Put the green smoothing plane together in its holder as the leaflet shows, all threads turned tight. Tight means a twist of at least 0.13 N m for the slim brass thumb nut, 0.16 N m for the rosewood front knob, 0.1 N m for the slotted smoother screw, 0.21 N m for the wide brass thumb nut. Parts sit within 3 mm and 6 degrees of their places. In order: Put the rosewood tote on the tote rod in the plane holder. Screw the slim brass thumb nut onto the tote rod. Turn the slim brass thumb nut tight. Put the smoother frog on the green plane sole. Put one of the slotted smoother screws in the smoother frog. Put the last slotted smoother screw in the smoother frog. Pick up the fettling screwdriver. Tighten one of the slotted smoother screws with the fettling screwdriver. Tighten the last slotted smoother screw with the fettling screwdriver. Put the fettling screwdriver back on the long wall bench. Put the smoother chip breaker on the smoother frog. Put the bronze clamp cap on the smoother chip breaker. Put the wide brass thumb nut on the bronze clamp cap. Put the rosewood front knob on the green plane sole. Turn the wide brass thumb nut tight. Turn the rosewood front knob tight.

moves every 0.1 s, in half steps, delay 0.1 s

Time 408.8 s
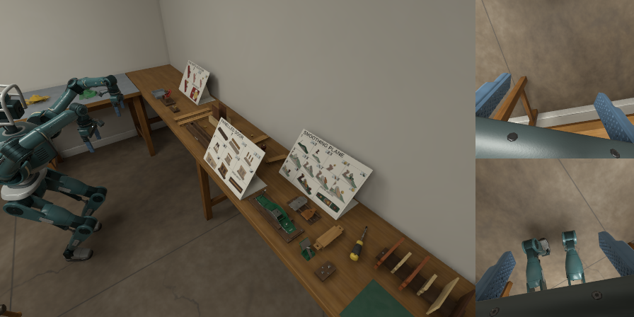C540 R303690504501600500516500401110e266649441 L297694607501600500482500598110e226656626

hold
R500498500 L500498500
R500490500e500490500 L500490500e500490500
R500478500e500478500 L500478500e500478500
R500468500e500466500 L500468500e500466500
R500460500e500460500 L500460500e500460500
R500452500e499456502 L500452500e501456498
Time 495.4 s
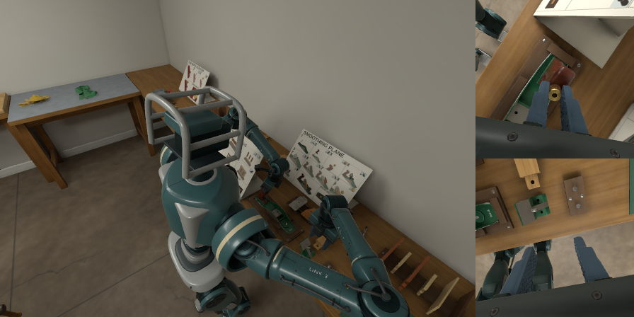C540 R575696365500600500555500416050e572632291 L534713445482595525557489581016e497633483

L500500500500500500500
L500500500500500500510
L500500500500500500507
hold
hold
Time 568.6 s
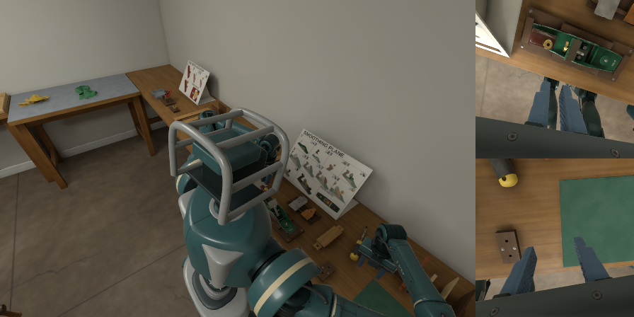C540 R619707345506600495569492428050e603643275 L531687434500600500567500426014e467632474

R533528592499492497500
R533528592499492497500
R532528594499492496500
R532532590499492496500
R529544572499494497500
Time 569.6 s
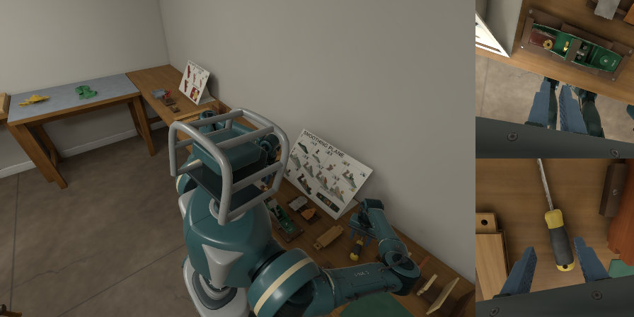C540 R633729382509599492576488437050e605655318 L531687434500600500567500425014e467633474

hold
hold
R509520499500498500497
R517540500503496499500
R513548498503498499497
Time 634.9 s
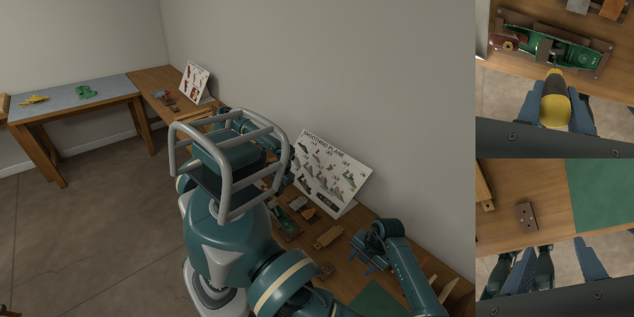C540 R602690339500600500557500418050e598644265 L544691424499600499563500422029e486626469

L509496505497498503500
L509496505494490504500
L507498505494484504500
L506500502497488503500
hold
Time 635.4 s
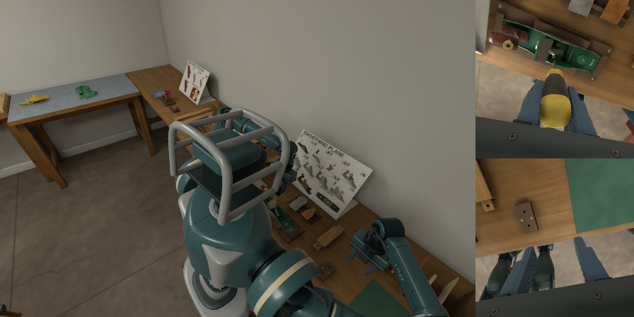C540 R602690339500600500557500418050e598644265 L546691425496600495569499428029e487626469

hold
hold
L497500501
L496502501
L495502502
L495502502
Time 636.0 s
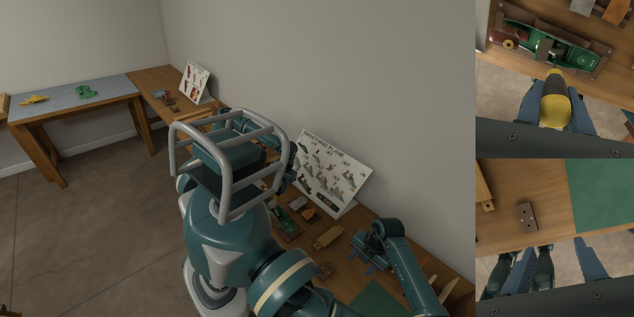C540 R602690339500600500557500418050e598644265 L546691425496600495569499428029e486627469

L497500503
L494500504
L494500504
L494500504
L500502500
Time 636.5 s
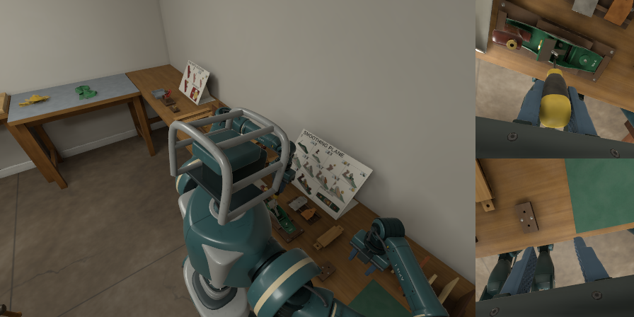C540 R602690339500600500557500418050e598644265 L544691426496600495569499428029e485627470

L505502498
L506502494
L508502494
L509502493
L506502494
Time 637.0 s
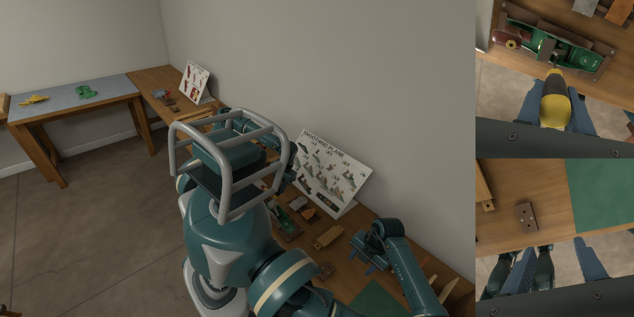C540 R602690339500600500557500418050e598644265 L545691425494600496569501428029e487627469

L500502494499500496500
L493502495503500492500
L490502499505500493500
L489502500506498494500
L496504501
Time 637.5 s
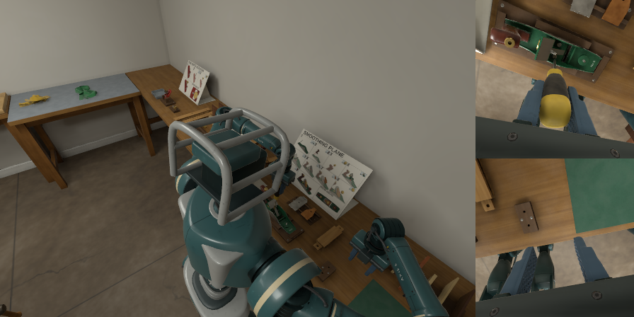C540 R602690339500600500557500418050e598644265 L544691424499600498569500428029e486626470

L500506500504500499500
L502506501
hold
hold
L504500506499500502500
L508496507496504505500
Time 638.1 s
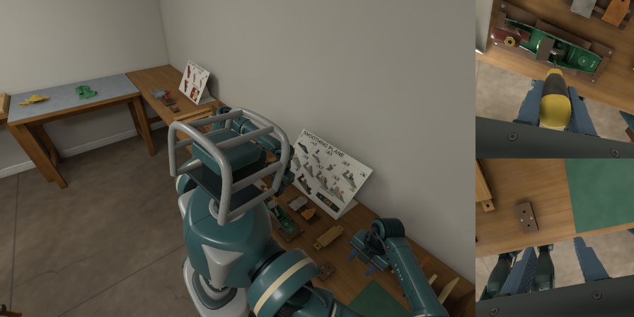C540 R602690339500600500557500418050e598644265 L544691424499600499569500428029e486626470

L509496503494520506500
L508498501494534504500
L506500500497524503500
hold
hold
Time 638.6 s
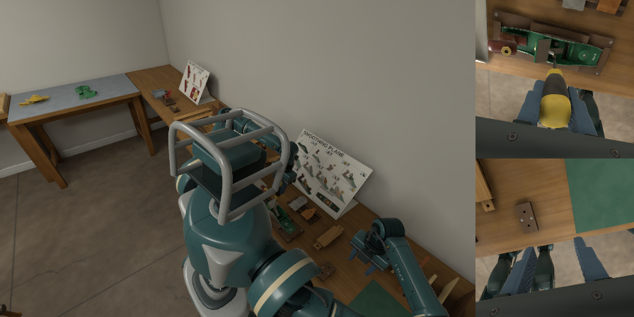C540 R602690339500600500557500418050e598644265 L546691424494600496556500417029e488627469

hold
L499500502
L501502503
L499502502
L497500503
L496500505
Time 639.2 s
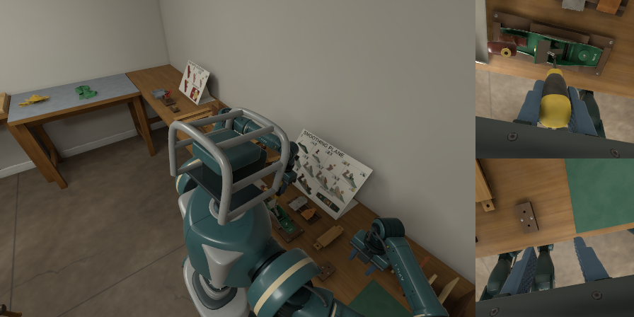C540 R602690339500600500557500418050e598644265 L546691425494600496556500417029e488627469

L496500505
L496500505
L497500503
L500500500
L503500497
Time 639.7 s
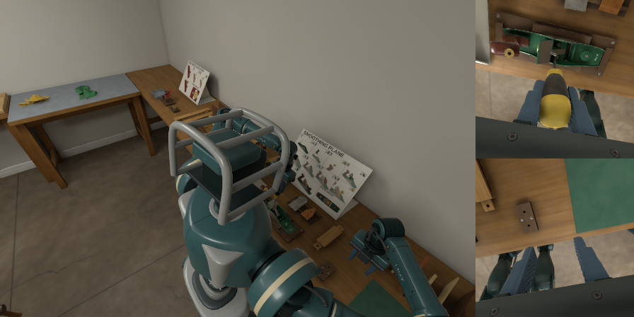C540 R602690339500600500557500418050e598644265 L545691426494600496556499417029e486628470

L506500494
L507500492
L505500493
L504500495
L499500496499500496500
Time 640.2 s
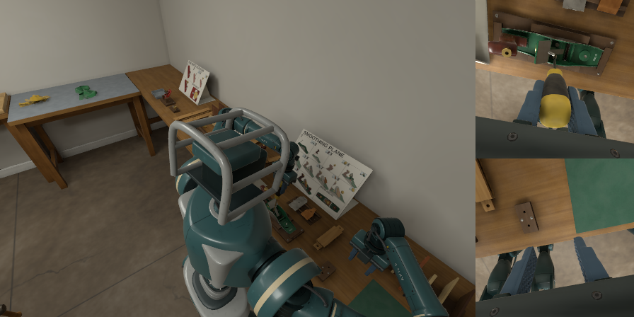C540 R602690339500600500557500418050e598644265 L546691425494600497556501417029e488627469

L492500497501502492500
L489500500503500491500e479494505
L489502500505500491500e482492504
Le494494500
L499502497
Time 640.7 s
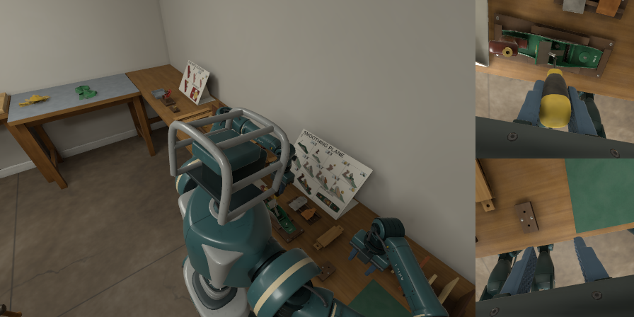C540 R602690339500600500557500418050e598644265 L544692424499600500556500417029e485626470

hold
hold
L500500500
hold
L500500500500508500500
L500500500500548500500
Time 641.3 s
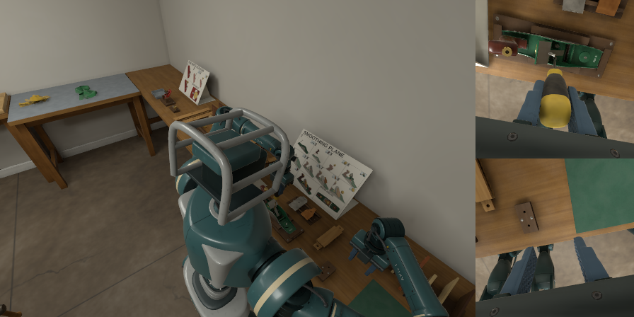C540 R602690339500600500557500418050e598644265 L544692424499600500554500416029e486626469

L499500502500592500500
L501500503500614500500
L501500503500610500500e499506502
L502500501500568500500
hold
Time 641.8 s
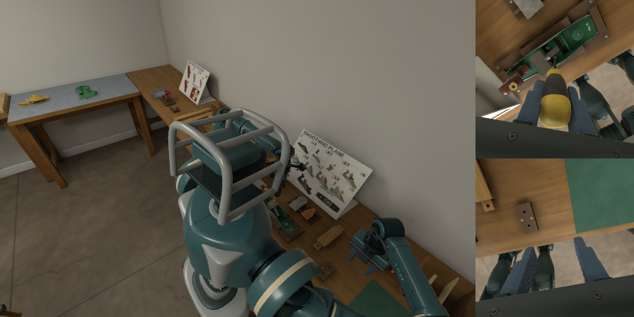C540 R602690339500600500557500418050e598644265 L544692424499600500475500403029e486628470

L500500500501504498500
hold
hold
L502500501500548500500
L502500501500598500500
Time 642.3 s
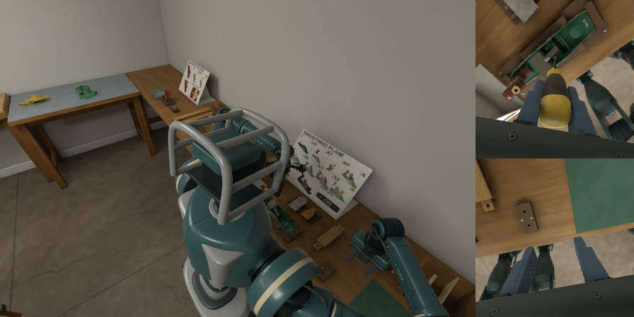C540 R602690339500600500557500418050e598644265 L544692424499600500466500406029e486628470

L502500501500616500500e499506502
L502500501498618499500
L502500501498618499500
L502500501498610499500e500504500
L502500501498570499500
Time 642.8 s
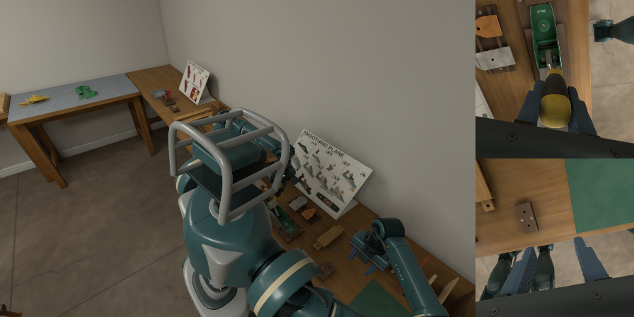C540 R602690339500600500557500418050e598644265 L544692424499600500401499487029e486631470

hold
L501500498501504498500
hold
hold
L502500501498532499500
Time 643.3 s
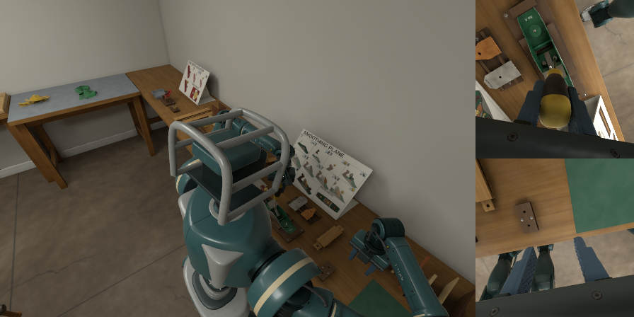C540 R602690339500600500557500418050e598644265 L544692424499600501400499508029e486631470

L500500500498566499500
L500500500498578499500
L501500498498580499500
L501500498500580500500e499504502
L501500498500574500500
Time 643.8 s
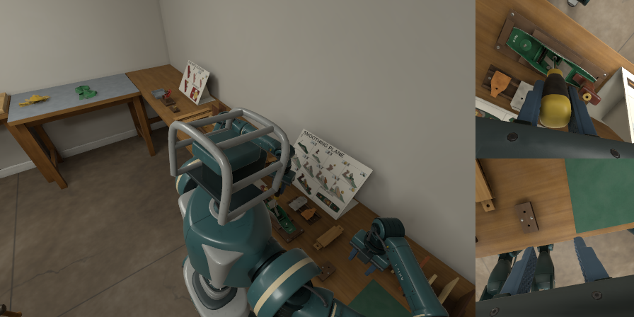C540 R602690339500600500557500418050e598644265 L544692424499600501423499564029e486632471

L500500500498546499500
hold
hold
L501500498
hold
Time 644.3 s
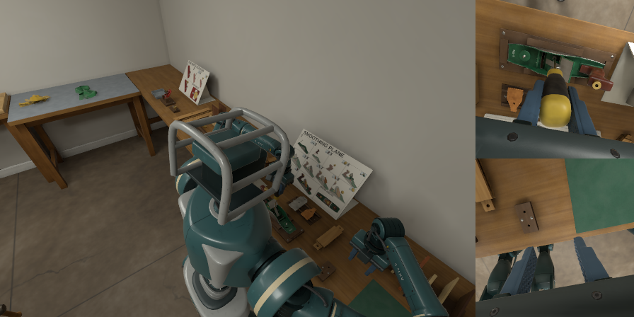C540 R602690339500600500557500418050e598644265 L544692424500600500444500583029e486633471

hold
L500494500
L500490500498492499500
L500492500500450500500e496488501
L499498502500406500500e499486497
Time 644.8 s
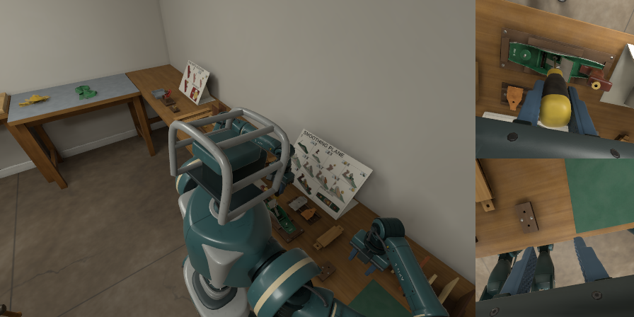C540 R602690339500600500557500418050e598644265 L544691424500600500438500579029e486633471

L499500502500386500500
L497500501500382500500
L498500499502382501500
L499500497502382501500e501488498
L499500497501382498500
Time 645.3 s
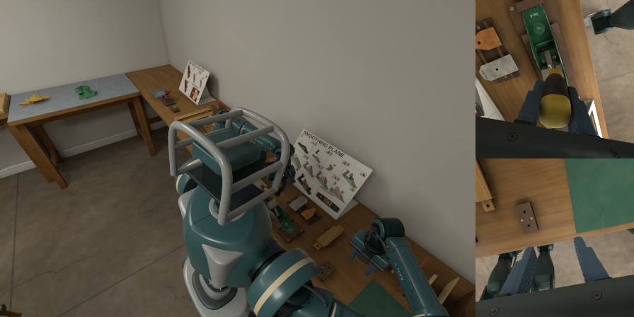C540 R602690339500600500557500418050e598644265 L544691424499600500401499483029e485631471

L499500497501382498500
L499500497500382500500e501488498
L501500498500382500500
L501500498500382500500
L503500499500382500500
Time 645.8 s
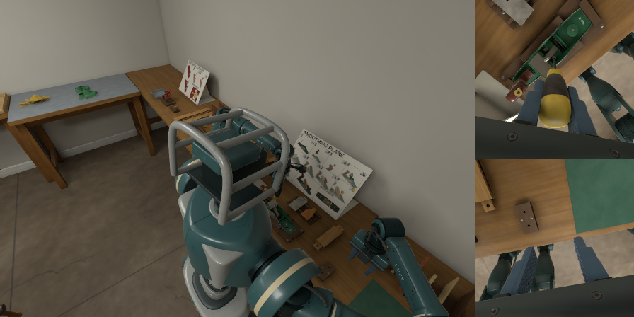C540 R602690339500600500557500418050e598644265 L544691424500600500472500404029e485628470

L503500499502382501500e503486497
L503500499502390501500
L503498499500432500500
L500498500500476500500
hold
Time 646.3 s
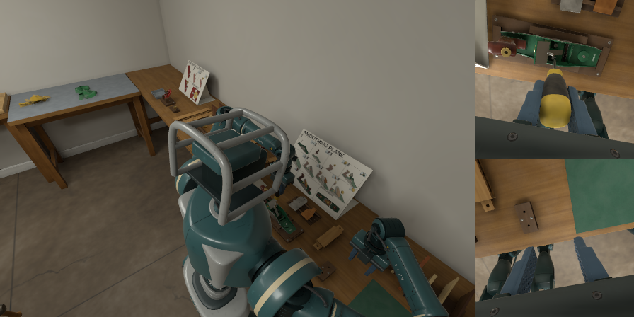C540 R602690339500600500557500418050e598644265 L545691424499600500555500416029e486625469

hold
L500504500500494500500
L500506500500490500500
L499504502
L496502505
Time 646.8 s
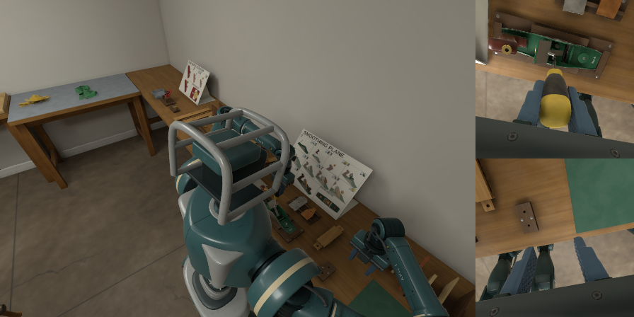C540 R602690339500600500557500418050e598644265 L544691424499600500559500419029e486626469

L494502506
L494502506
L497502503
L503502499
L506502496
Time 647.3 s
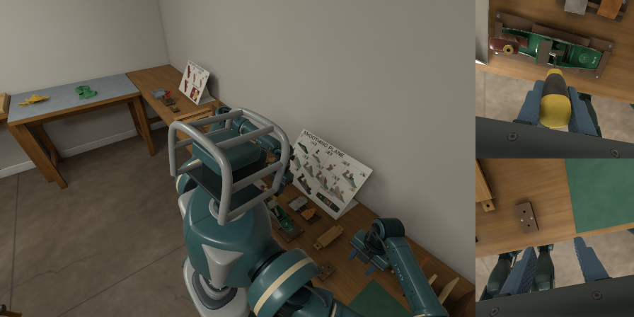C540 R602690339500600500557500418050e598644265 L544691424500600499559499419029e484626470

L506502494
L503502499501504498500
L497502501499508497500
L497502503
hold
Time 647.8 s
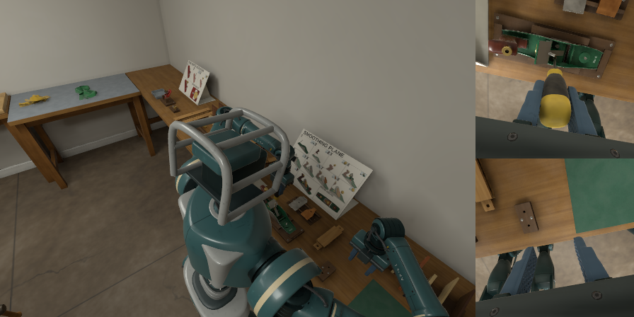C540 R602690339500600500557500418050e598644265 L544692424500600500556500417029e486626469

L500502500500502500500
hold
hold
L499502502500524500500
L499502502500550500500e501498498
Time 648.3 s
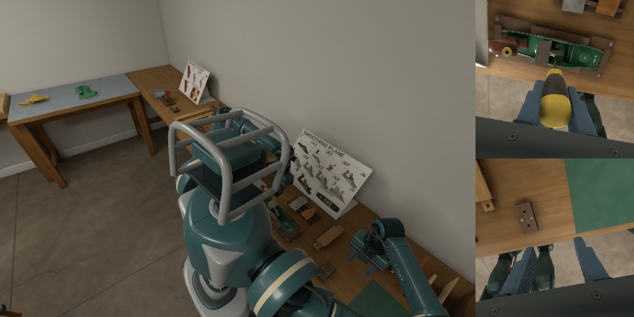C540 R602690339500600500557500418050e598644265 L544692424500600500554500416029e486626470

L502502501500558500500
L502502501500562500500
L499502502500584500500
L499502502500608500500
L499502502500618500500e499508502
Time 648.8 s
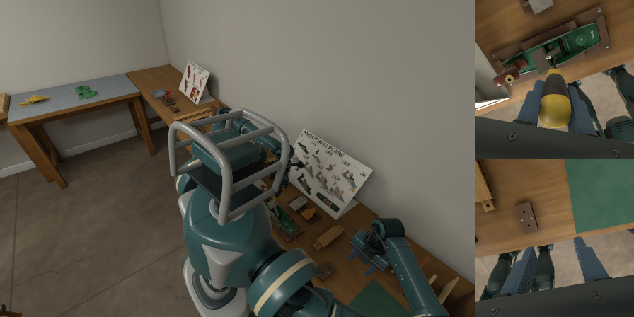C540 R602690339500600500557500418050e598644265 L544692424500600500489500401029e486627470

L501502503500618500500
L501502503500618500500
L501502503500618500500e499508502
L502502501500620500500
L502502501500620500500
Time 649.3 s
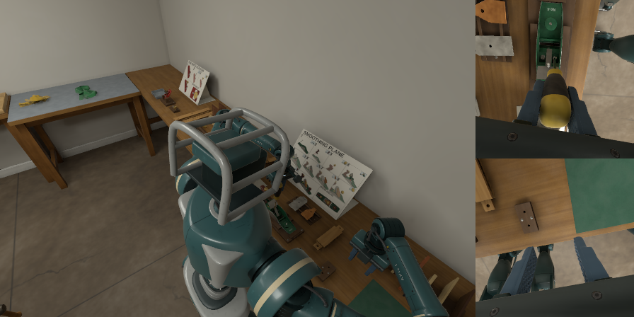C540 R602690339500600500557500418050e598644265 L544692424500600500406500467029e486630470

L502502501500618500500e499508502
L502502501500618500500
L502502501500618500500
L502502501500610500500e499506502
L502498501500568500500
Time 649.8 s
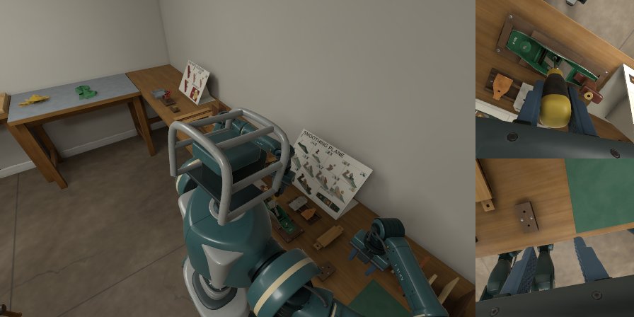C540 R602690339500600500557500418050e598644265 L544692424500600500429499570029e486632471

L502492501500516500500
L500492500501454498500
L498496499501406498500e496488499
L498500499500386500500
L498498499500382500500
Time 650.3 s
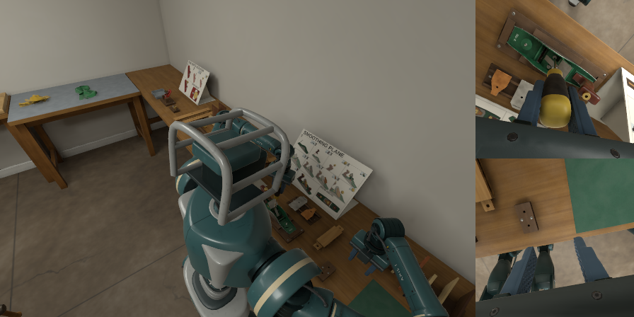C540 R602690339500600500557500418050e598644265 L544691424500600500412500548029e485631471

L498500499500382500500
L498500499500382500500e498490499
L498500499500382500500
L501500498501382498500
L501500498501382498500e501486496
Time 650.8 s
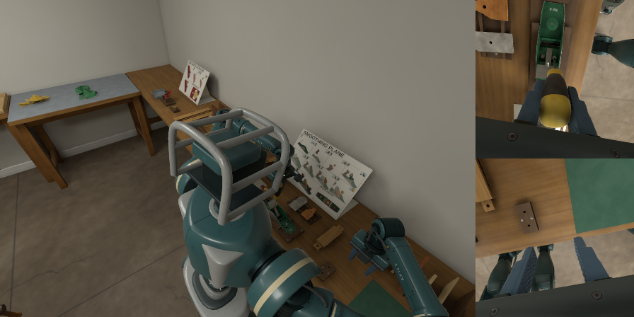C540 R602690339500600500557500418050e598644265 L544691424500600500418500442029e485629470

L501500498500382500500
L501500496500382500500
L501500498502382501500
L503500499502382501500e503488497
L503500499500388500500
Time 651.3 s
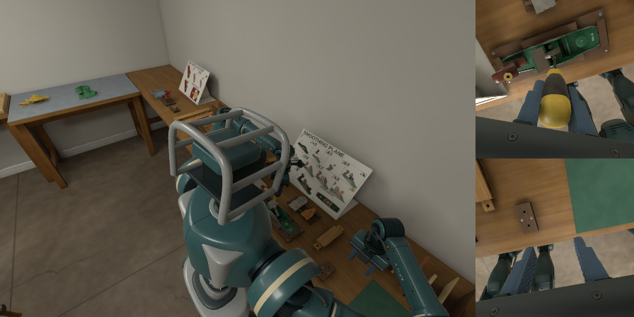C540 R602690339500600500557500418050e598644265 L544691424499600500516500401029e486627470

L503500499500426500500
L500502500500468500500
L499502502500490500500
L496502505
L494502506
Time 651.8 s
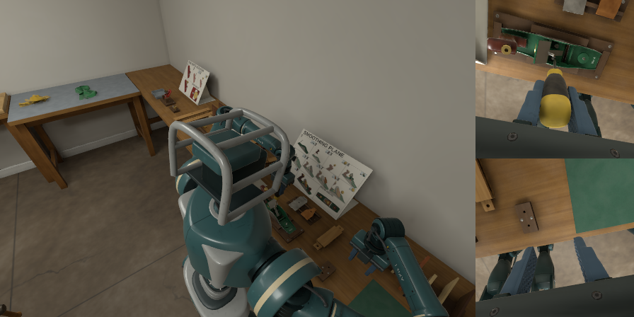C540 R602690339500600500557500418050e598644265 L545692424500600500559500419029e486625469

L494502506502500501500
L497502503
L503502497
L506502494
L506502494
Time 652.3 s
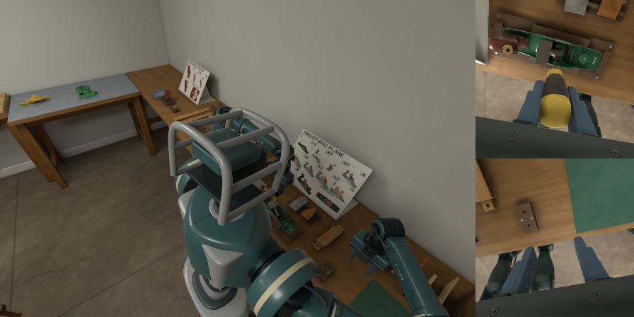C540 R602690339500600500557500418050e598644265 L544692424499600500559500419029e485626470

L503502499499504497500
L497502503499508497500e491496501
L497502503499508497500
hold
L502502501500500500500
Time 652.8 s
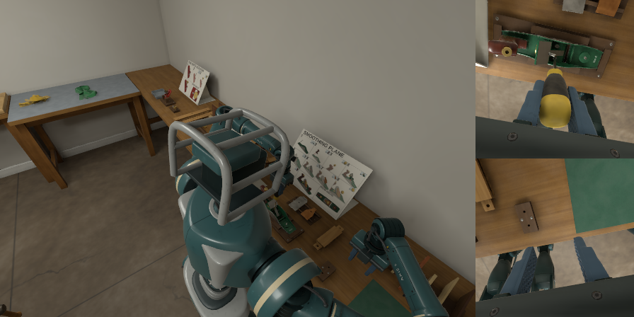C540 R602690339500600500557500418050e598644265 L544692424500600500555500417029e486625469

hold
L500502500500504500500
L500502500500524500500
L500502500500548500500
L499502502500558500500
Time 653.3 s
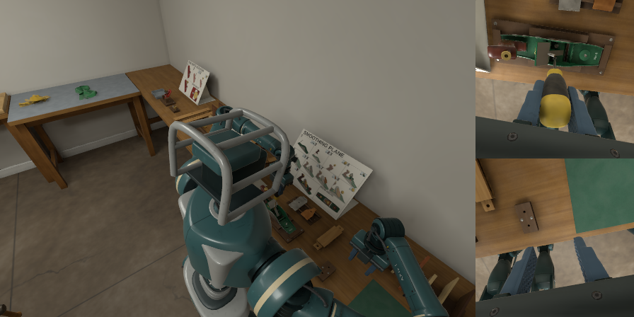C540 R602690339500600500557500418050e598644265 L544692424499600500545500411029e486625469

L499502502498564499500
L499502502500584500500
L500502500500606500500e502506501
L502502501500618500500
L501502503500620500500
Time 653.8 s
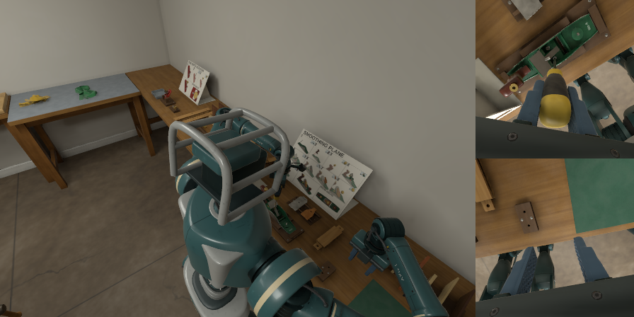C540 R602690339500600500557500418050e598644265 L544692424499600500467500406029e486627470

L501502503498618499500e497506501
L501502503498618499500
L502502501500620500500
L502502501500620500500
L502502501500618500500e499504502
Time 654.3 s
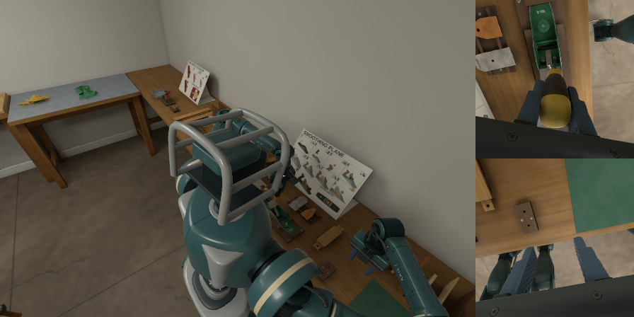C540 R602690339500600500557500418050e598644265 L544692424499600500401499489029e486630470

L502502501498618499500
L502502501500618500500
L502502501500610500500
L502498501500570500500
L500492500501516498500
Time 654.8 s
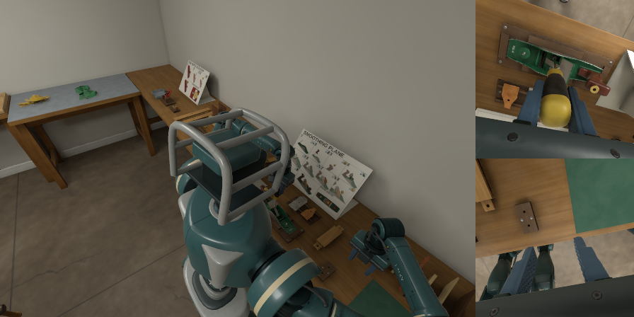C540 R602690339500600500557500418050e598644265 L544692424499600500441499581029e486632471

L500492500501454498500e496484499
L498494499500406500500
L498498499500384500500
L499500502500382500500
L500500500501382498500e498490499
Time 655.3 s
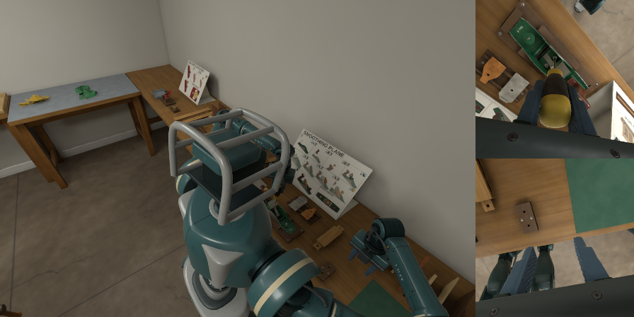C540 R602690339500600500557500418050e598644265 L544691424500600500404499527029e486630470

L498500499501382498500
L499500497500382500500
L499502497500382500500e501492498
L501500498500382500500
L501500496500382500500e501486496
